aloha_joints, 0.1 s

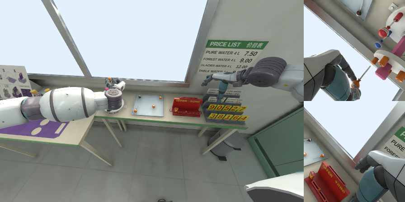R joints 61 95 -51 127 -117 44 -143, 569 -438 265, 10 1 -99, 98 15 10, 119, tips 21 -14 152, 30 130 154, 6 130 154. L joints 96 45 -102 116 -12 -76 -6, 790 182 263, 79 61 7, -59 72 35, 9, tips 21 -37 153, 24 -79 155, 9 -55 78. Torso joints 509. Base. Camera 174 -12 679, 67 -10 -74, -15 -99 0
[1.674, 0.779, -1.776, 2.017, -0.209, -1.318, -0.112, 0.08, 0.021, -0.037, 0.153, 0.024, -0.079, 0.155, 0.009, -0.055, 0.078, 1.070, 1.661, -0.891, 2.221, -2.040, 0.763, -2.487, 1.00, 0.021, -0.014, 0.152, 0.030, 0.130, 0.154, 0.006, 0.130, 0.154, 0.509, 0.000, 0.000, 0.000]

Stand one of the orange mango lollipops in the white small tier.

[1.666, 0.775, -1.778, 2.010, -0.233, -1.332, -0.108, 0.00, 0.023, -0.046, 0.150, 0.025, -0.070, 0.152, 0.009, -0.055, 0.079, 1.070, 1.660, -0.891, 2.220, -2.040, 0.763, -2.488, 1.00, 0.021, -0.014, 0.152, 0.030, 0.130, 0.154, 0.006, 0.130, 0.155, 0.509, 0.000, 0.000, 0.000]
